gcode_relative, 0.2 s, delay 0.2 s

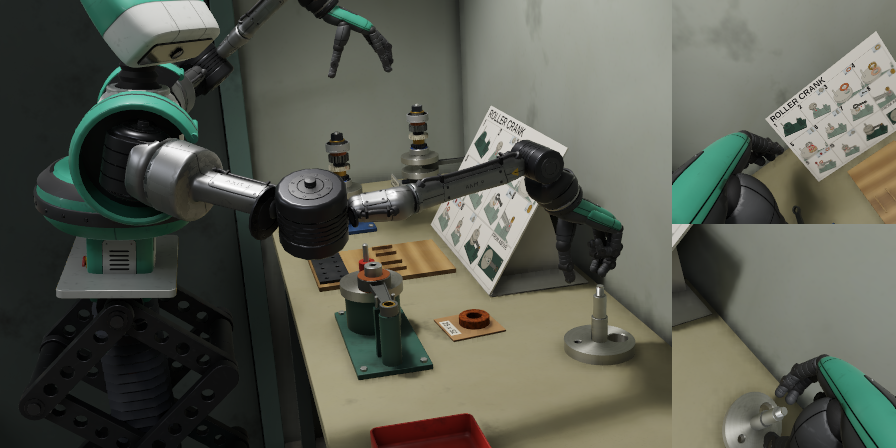R 702 -308 134, -1 1 -100, 96 26 -1, 38, tips 15 20 124, 24 73 125, 6 74 125, -10 40 66, -22 39 59. L 480 294 384, 0 -1 -100, -100 1 0, 96, tips 15 12 123, 21 -106 124, 4 -106 125, -13 -107 122, -28 -104 102. Base. Camera 169 -1478 660, 12 94 -32, 98 -16 -8

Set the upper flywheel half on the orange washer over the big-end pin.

T1 G91 G1 X0.9 Y-0.5 Z-0.8 A0.0 B0.2 C-0.5 S38.5
